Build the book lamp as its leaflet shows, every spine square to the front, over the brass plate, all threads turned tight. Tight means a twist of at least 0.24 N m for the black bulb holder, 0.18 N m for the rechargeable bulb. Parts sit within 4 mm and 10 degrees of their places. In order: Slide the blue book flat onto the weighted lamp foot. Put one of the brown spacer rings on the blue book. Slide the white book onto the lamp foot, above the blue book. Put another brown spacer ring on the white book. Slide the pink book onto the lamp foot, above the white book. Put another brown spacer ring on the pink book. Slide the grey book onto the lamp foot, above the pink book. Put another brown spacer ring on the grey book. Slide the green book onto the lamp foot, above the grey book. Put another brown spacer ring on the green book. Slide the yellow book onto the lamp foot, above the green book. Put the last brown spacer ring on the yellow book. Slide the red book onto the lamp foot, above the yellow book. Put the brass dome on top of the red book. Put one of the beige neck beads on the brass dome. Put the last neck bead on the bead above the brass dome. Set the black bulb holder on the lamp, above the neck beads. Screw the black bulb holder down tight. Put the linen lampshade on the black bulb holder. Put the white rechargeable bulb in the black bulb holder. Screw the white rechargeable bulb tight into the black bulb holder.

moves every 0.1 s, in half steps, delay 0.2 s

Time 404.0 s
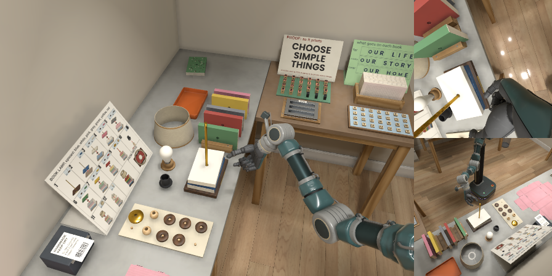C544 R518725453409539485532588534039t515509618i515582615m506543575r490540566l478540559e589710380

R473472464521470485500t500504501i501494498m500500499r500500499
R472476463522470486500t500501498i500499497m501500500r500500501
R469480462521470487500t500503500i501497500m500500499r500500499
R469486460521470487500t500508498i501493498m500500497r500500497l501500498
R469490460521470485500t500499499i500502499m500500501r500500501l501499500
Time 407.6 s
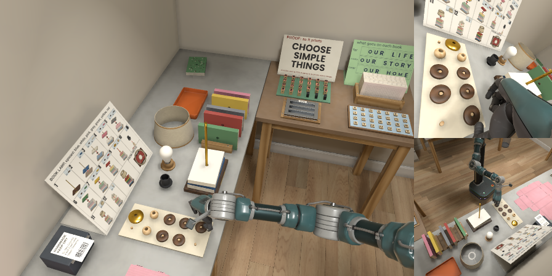C544 R490752406500600500444500583031t516515608i516579608m506543575r490540566l479539559e587711378

R503534496
R501530497
R502526499
R502514499
hold
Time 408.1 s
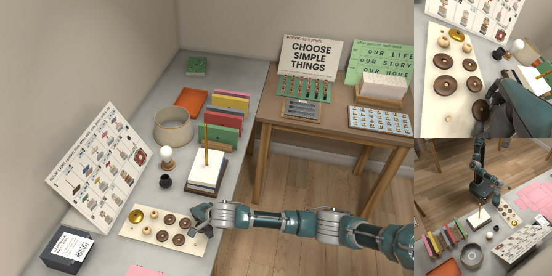C544 R490761405500600499444501583031t516515608i516579608m506543575r490540566l479539559e588713376

hold
Rt500502499i500497500
Rt501504499i501495500
Rt501504499
Rt501505500i501495500
Ri500495500
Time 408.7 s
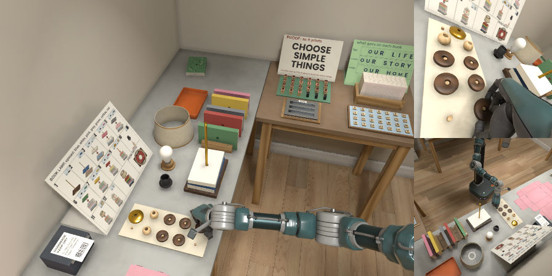C544 R490762406500600500445500583026t516519607i517575608m506543575r490540566l479539559e588713376

Rt500499500i500499500
Rt500501499i500497499m500500498r500501498l500501499
Rt500503499m500500497r500500497l500500497
Rt500504499i501496499m500500497r500500497
Rm500500497r500500497l501500497
Rm500500497r500500497
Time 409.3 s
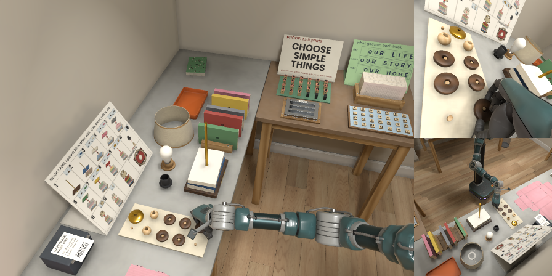C544 R490762406500600500444500583023t517520606i516573607m506543572r490540564l479539557e588713376

Rm500500497r500500497l501501498
Ri500496499m500500497r500500497l500501498
R501496497
R501486497m500500497r500501498l500501499
R501474497
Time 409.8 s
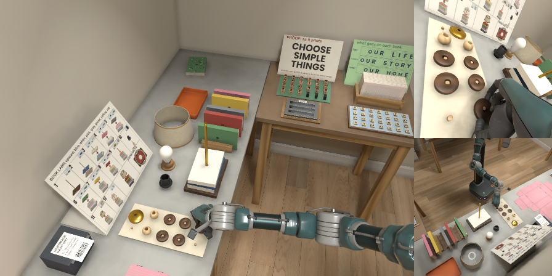C544 R490762406500600500444500583023t516520606i517573607m506543567r490540560l479540554e588713376

R504454498
R504438498502496499500m500501499r499501499l500501499
R504418494502484499500
R504402485500470500500
R512396478500464500500e519464542
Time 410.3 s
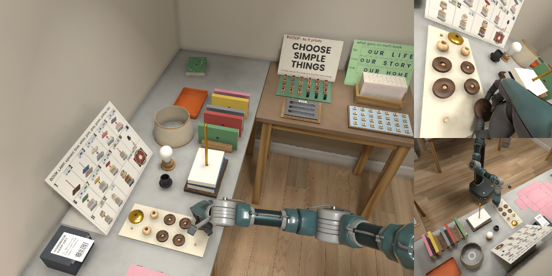C544 R490752405500600500443500582023t517520606i517573607m506544565r490541558l478541552e588710379

R518400473500462500500e522462543
R528404470500462500500
R537404470499460498500
R546404472499462498500
R555404477499462498500
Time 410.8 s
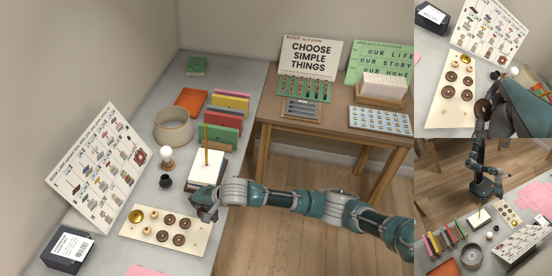C544 R494727400500600501419500559023t517520606i517573607m506544564r490542558l478542552e595701390

R560406481497464499500
R563406484497464499500
R565408487500462500500
R567412491500462500500
R565422496499462498500
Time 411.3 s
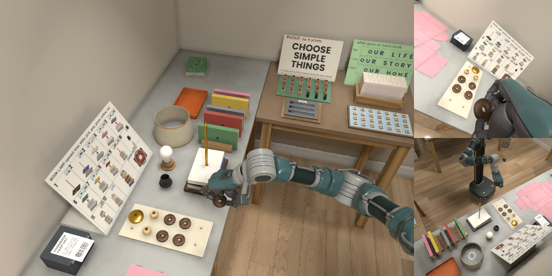C544 R508702395500600500404500530023t517520606i517573607m506544564r490542558l478542552e606690399

R560434499499462498500
R547452499499464498500
R536470500499468498500
R522488500499474498500
R511498499499480498500
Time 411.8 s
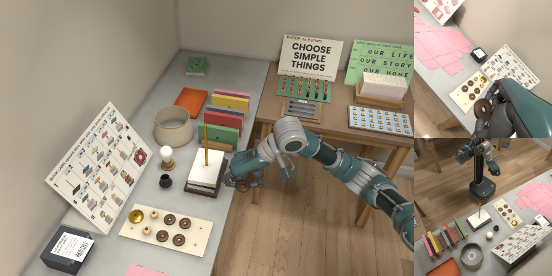C544 R522685394500600500400500496023t517520606i517573607m506544564r490542558l478542552e611687401

hold
hold
hold
R504498498 B500499500
B500496501
B500491503
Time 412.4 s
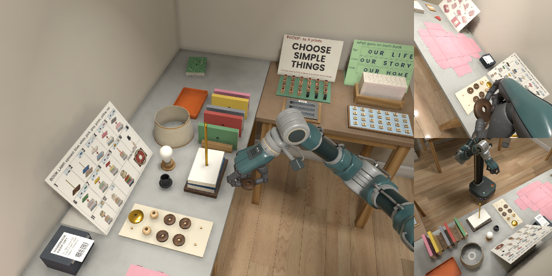C544 R524685395500600500401500485023t517520606i517573607m506544564r490542558l478542552e611687401

R502500499 B500486505
B500481507
B499476508
B499472509
B499468510
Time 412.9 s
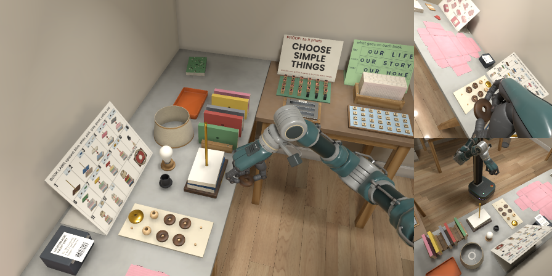C544 R523685399500600500401500484023t517520606i517573607m506544564r490542558l478542552e609687408

B500465512
B500462513
B500459514
B499456515
B499453516
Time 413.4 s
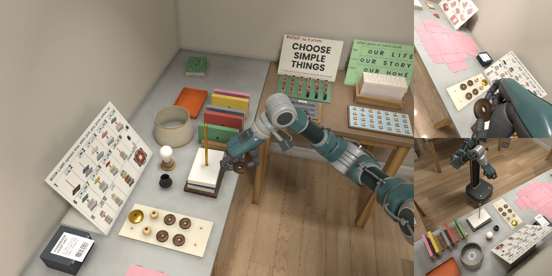C544 R519685413500600500402500480023t517520606i517573607m506544564r490542558l478542552e604687426

B499451516
B500450516
B500450517
B500449518
B499449518
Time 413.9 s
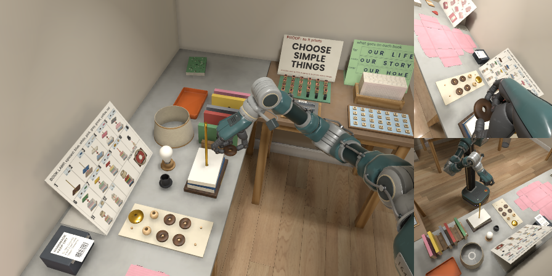C544 R512685431500600500403500474023t517520606i517573607m506544564r490542558l478542552e596687450

B499449517
B499450516
B500452516
B500454516
B500456515
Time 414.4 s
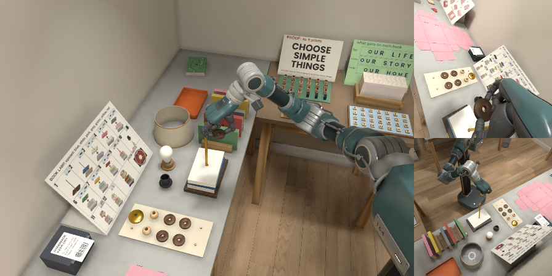C544 R503685450500600500405500468023t517520606i517573607m506544564r490542558l478542552e586687473

B499458514
B499462513
B499465512
B500469510
B500473509
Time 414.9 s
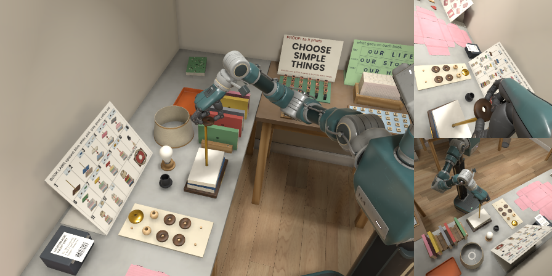C544 R495685465500600500407500463023t517520606i517573607m506544564r490542558l478542552e577687492

B500477507
B499481506
B499486505
B500491503
hold
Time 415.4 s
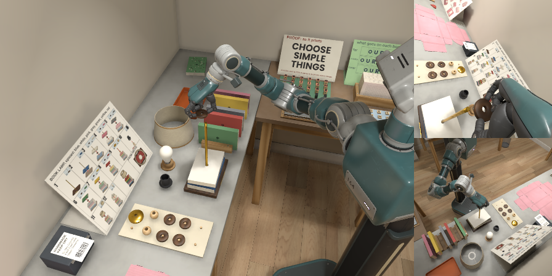C544 R490685474500600500408500460023t517520606i517573607m506544564r490542558l478542552e572687502

hold
hold
hold
hold
R512502487
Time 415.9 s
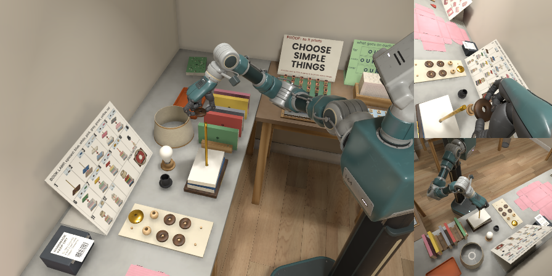C544 R490685474500600500408500460023t517520606i517573607m506544564r490542558l478542552e571687503

R521504476
R528506468
R527506469
R518512478
R508516489
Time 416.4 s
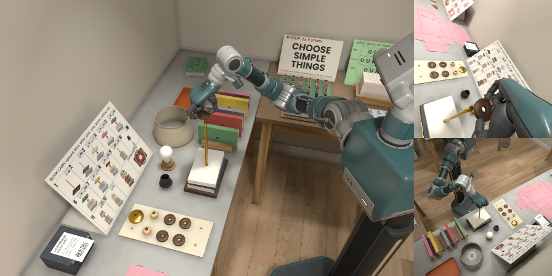C544 R493686470500600500408500460023t517520606i517573607m506544564r490542558l478542552e573691502

R500514496
R499508498
R499506498
R502506499
R504506498
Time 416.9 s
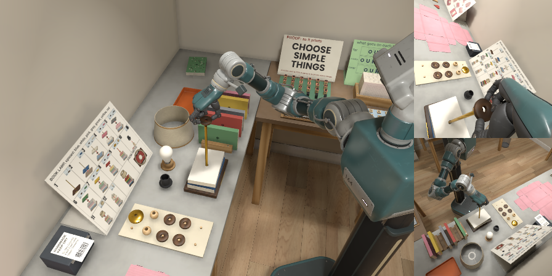C544 R494689468500600500408500460023t517520606i517573607m506544564r490542558l478542552e574693501

R504506498
hold
hold
hold
R502506499492500497500
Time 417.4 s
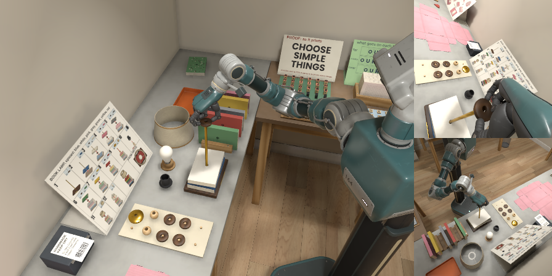C544 R494691468501600500408501460023t517520606i517573607m506544564r490542558l478542552e574694500

R502512499483500493500
R502514499475500490500
R503512501471500488500
R503520501468500485500
R501530502468500485500
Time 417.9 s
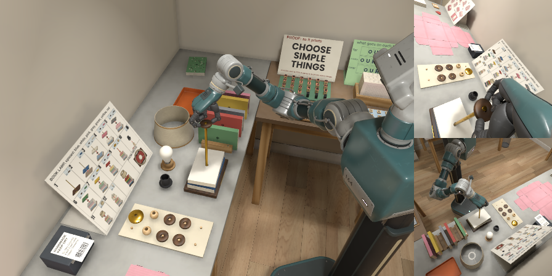C544 R494693467506599487408500460023t517520606i517573607m506544564r490542558l478542552e574698498

R503544501471500488500
R503558501475500490500
R502578499486500494500
R502594499
R502604499500500500500
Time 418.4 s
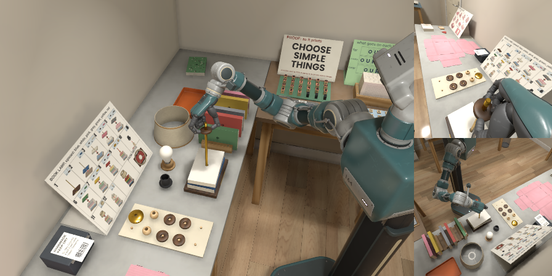C544 R495704467517591462408500460023t517520606i516573607m506544564r490542558l478542552e577706493

R502606499
R502602499t499503499r500501500
R503594501
R502578499
R503562501
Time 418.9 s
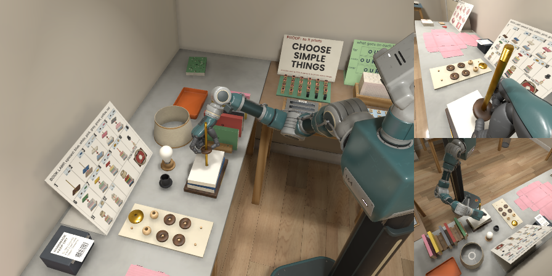C544 R495731467518590461409500460023t517521606i517573607m506544564r490542558l478542552e584715486

R503544501
R502530499
R502516499
hold
hold
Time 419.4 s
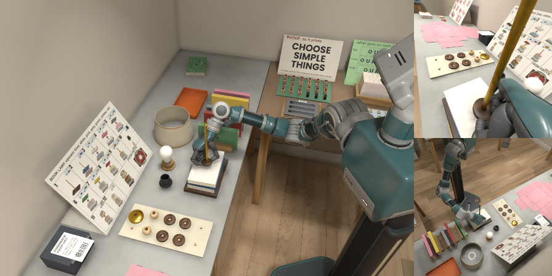C544 R495745467517591461409500460023t516521606i516573607m506544564r490542558l478542552e586718483

hold
R502496499t499501500i500498500
R502494499t501500500i500499500
Rt500499500i500501500
Rt500498500i500502500
Rt498498500
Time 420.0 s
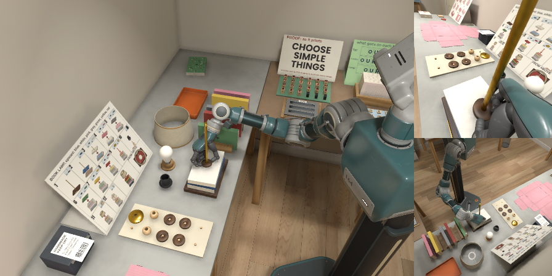C544 R495745467517591462408500460024t517520606i516574608m506544564r490542558l478542552e586718483

Rt499497500i500503499
Rt499495502i499504502m500499504r500499502l500499502
Rm500500506r500498504l501497503
Rm500499507r500498504l501498503
R503496501m500500505r500498503l500500502
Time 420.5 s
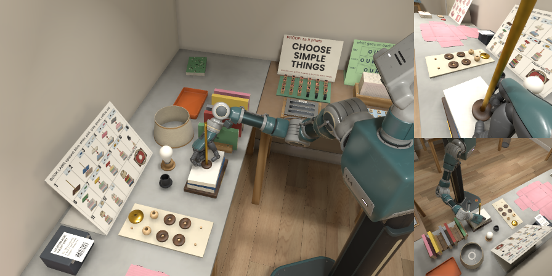C544 R495745467517591462408500460031t515515608i516579609m506544567r490541559l478541553e586718483

R499484507m500500503r500499503l500500502
R494470519m500500502
R486458534500506500500r500500502l500500502
R483456542501512497500
R483456538503522496500r500501501l500500502
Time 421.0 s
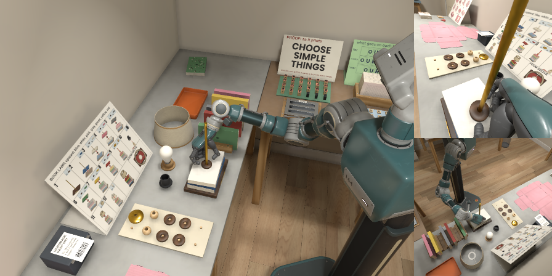C544 R494741470517591462408500460033t515514608i515580610m506543574r490539564l478539557e584715486

R484458530504530494500r500501501
R487458527504536494500r500501501l501500501
R485458528504536494500
R486462530505534493500
R488466529505530493500
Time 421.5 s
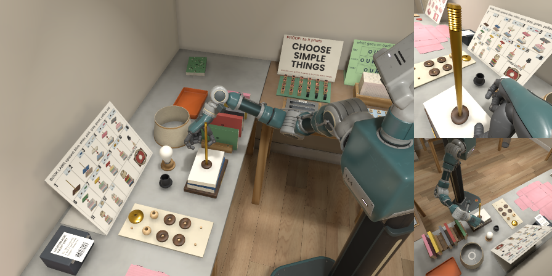C544 R489730479512591460402506483033t515514608i515580610m506543574r490540566l479539559e582711489

R492474524504524496500
R496480518504518498500
R498488510502510499500
hold
hold
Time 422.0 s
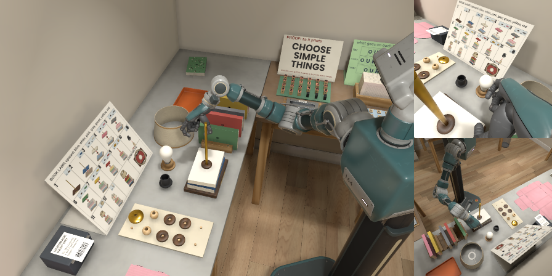C544 R485723486507592461401510506033t515514608i515580610m506543574r490540566l479540559e581708492

hold
Rt500500501i500501501m500500501
Rt501496508i501507509m499501512
Rt502488514i502516514m499510532
Rt500480512i506521511m499538545
Rt499480506i506513505m501559535
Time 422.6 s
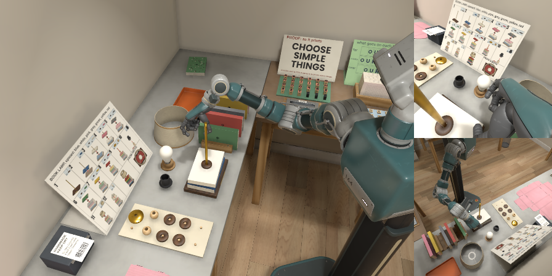C544 R485723486507592461401510506044t516508617i516590620m505544590r490540566l479540559e581708492

Rt501487501i503507500m501550516
Rt499495500i503503500m501524502
Rt499498499m500508499
Rt499500500
R502494504502504499500t500506501i501490501m500495500
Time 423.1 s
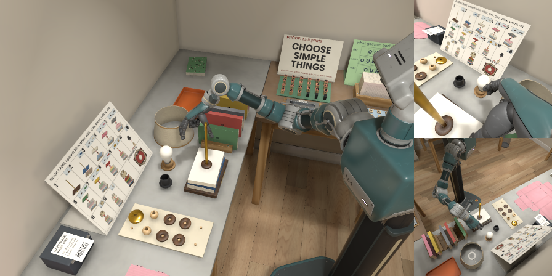C544 R485723486507592461401510506096t516488623i523606624m506604626r490540566l479540559e581708492

R498486514501512497500t500512501i500485501m500488500
R497478529503522496500t500511501i500487500m500488500
R497470542505530493500t499512500i500489500m500488500
R499466552507536492500t500512500i500487500m500488500
R501466560507538492500t500512500i500487500m500488500
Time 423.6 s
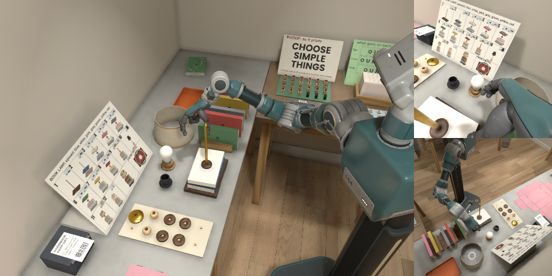C544 R484719492505592462403514520073t515502624i524588625m506592625r490540566l479540559e580706494

R507470563507538492500t500511500i500488500m500488500
R514470567507538492500t500511500i500488500m500488500
R520474571508538494500t500510500i500495500m500488500
R524478575510538493500t500510500i500496500m500495500
R531482579509538491500t500503500i500498500m500496500
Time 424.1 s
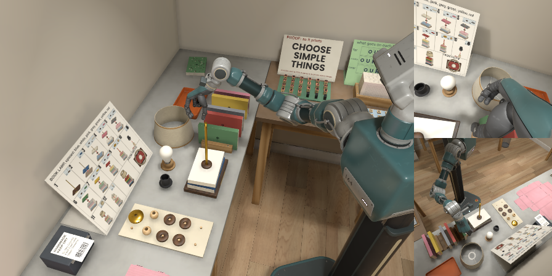C544 R486712510499594467417518553035t515520624i524569625m506571625r490540566l479540559e579700498

R535486583509538491500t500504500
R542490584510538493500t500506499i500496499m500496499r500500499
R547492584510538493500t500502500i500499500m500499500r500500501
R550494585510538493500i500501500r500500501
R554500585509538491500
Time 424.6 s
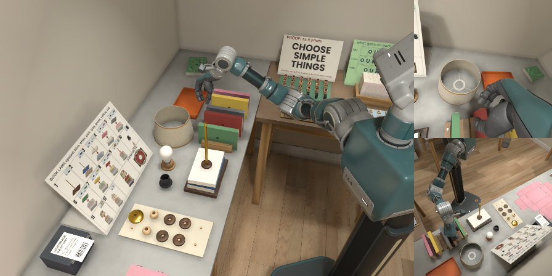C544 R495709532496597475442518579023t515528624i524566625m506566625r490540566l479540559e582696501

R557504586510538493500
R558506583510538493500
R558510580510538493500r500500499
R558512574510538493500
R557516568512536492500
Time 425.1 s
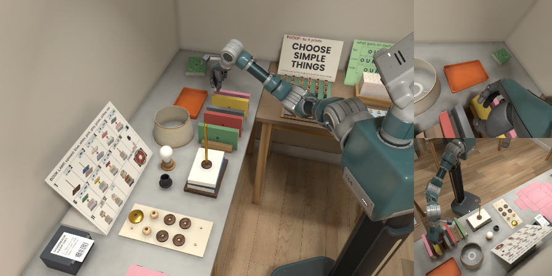C544 R509710555496599484473515595025t515527624i524568625m506567625r490540566l479540559e585694503

R552516563512536494500e510490506
R548520554511538495500e505490506
R540520545511538495500e500492504
R531520531511536495500
R522516520511532495500
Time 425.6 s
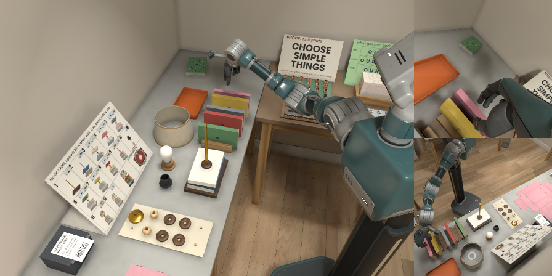C544 R522715571497600494507507600026t515527624i524568625m506567625r490540566l479540559e587693504

R512514510507524496500
R506510504505516497500
R504506500504510498500
hold
hold
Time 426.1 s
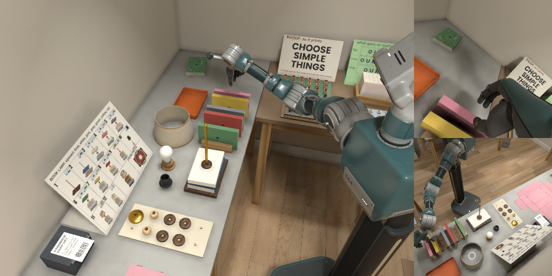C544 R525719575500600500527500596026t515527624i524568625m506567625r490540566l479540559e585693504

hold
R503516496
R504532494
R504542494
R503538496
R503536496
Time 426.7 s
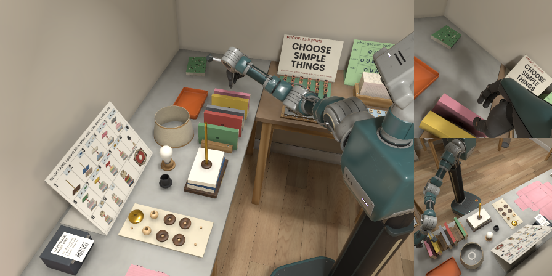C544 R526723574500600500527500596026t515527624i524568625m506567625r490540566l479540559e586694503

R503532496
R503528496
R503524496
R501512497
hold
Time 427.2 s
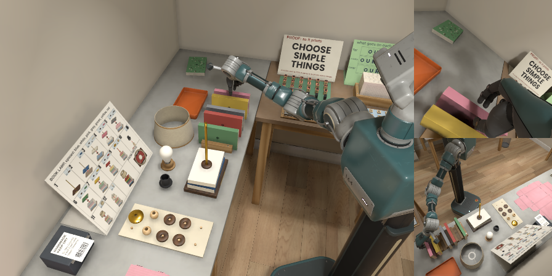C544 R526732574500600500527500596026t515527624i524568625m506567625r490540566l479540559e586698501

R502498499
hold
Rt500503500i500498500m500497500
Rt500505500i500492500m500495500
R503500496t500505500i500496500m500495500
Rt500505500i500495500m500495500
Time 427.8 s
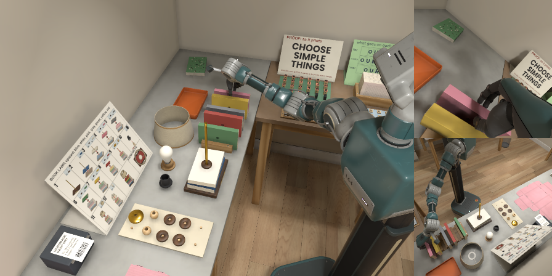C544 R526734574500600500527500596020t515529625i524565625m506564625r490540566l479540559e586699500

R501502497t501507498i499497499m500497499
Rt502520493i498491497m500492496r500500498l500500498
Rt503532486i498485494m499486492r500500497
Rt504533485i498483494m499484492r500500497l501500497
Rt504533485m499483492r500500497
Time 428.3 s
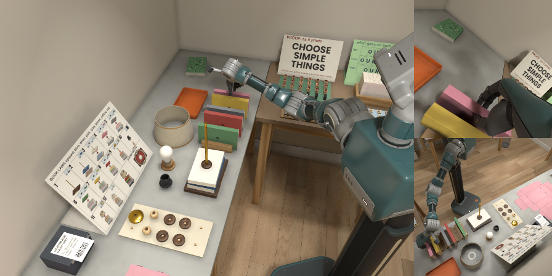C544 R526734574500600500527500596015t515532624i524562625m506562625r490540564l479540557e586699500

R503496496r500500497l501500498
R503474496i497483493r500500497l500500498
R501448497r500500497l500500498e496476515
R501416497e495464521
R503400496r500501497l500501498e488460522
R501394497e484456522
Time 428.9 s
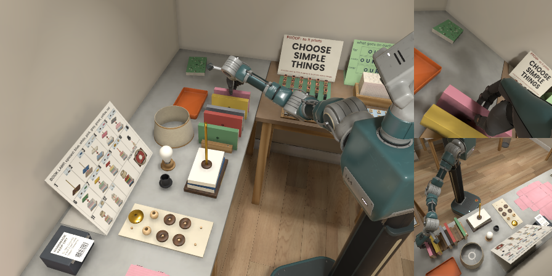C544 R526730574500600500527500596015t515532624i524562625m505562625r490540560l479540554e587697501

R501400497498502501500
R502420499494508501500r500501499l500501499
R503444501488516504500
R503468501481522507500
R503484501478526509500r499502499
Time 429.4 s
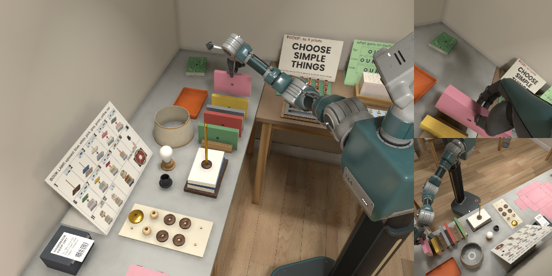C544 R526704574499600497531503595015t515532624i524562625m505562625r490541557l478541552e582685507

R503492501477528512500
R503494501479530511500
R503496501479530513500
R500496500479530515500
R500496500479528517500
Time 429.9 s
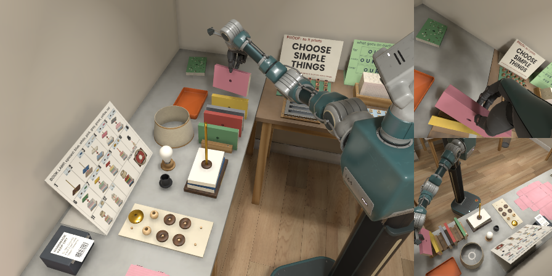C544 R525701574487597480552524582015t515532624i524562625m505562625r490543556l478542551e575676508

R502496499481528516500
R501498497482530518500
R498498496483530520500
R498496496483528520500
R498496496484528522500
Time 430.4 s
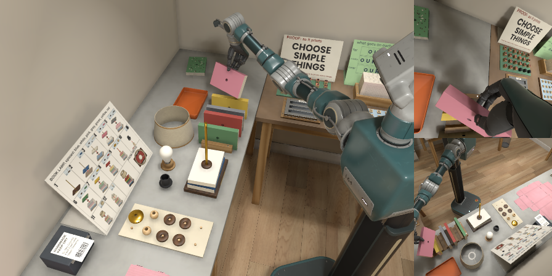C544 R523701574466589469566546560015t515532624i524562625m505562625r490543556l478542551e571669509

R497496495487528522500
R495498494487528522500
R493498495488528524500
R493496495488528526500
R492496493490528525500
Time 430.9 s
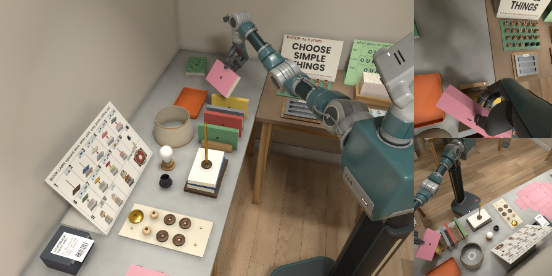C544 R520700575442576470567565535015t515532624i524562625m505562625r490543556l478542551e570669508

R489492492492528524500
R489490492493528526500e501530493
R487488493493528526500
R486488494494528528500t503533485
R483484493497528529500
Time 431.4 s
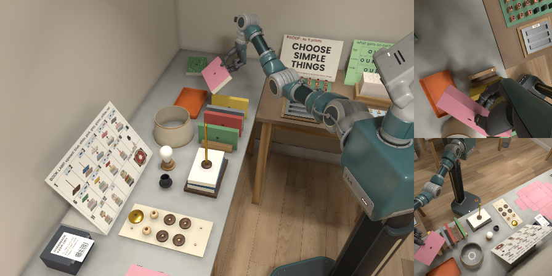C544 R515698575420558483557581513015t515532624i524562625m505562625r490543556l478542551e570678506

R481480494498528528500
R479474495499528530500
R478470496501526529500
R475466495503526528500
R473458496504526530500
